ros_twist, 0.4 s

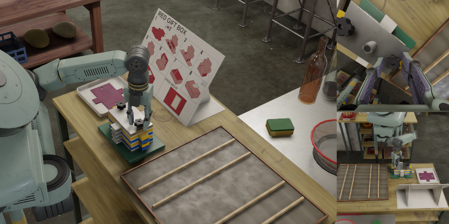R 544 235 128, 0 0 -100, 84 -55 0, 41. Base. Camera 275 -860 1126, 24 72 -65, 95 -30 3

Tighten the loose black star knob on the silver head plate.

twist: {linear: {x: 0.000, y: 0.000, z: 0.000}, angular: {x: 0.00, y: 0.00, z: 0.12}}
gripper: {position: 0.018}
cmd_vel: {linear: {x: 0.000, y: 0.000}, angular: {z: 0.000}}
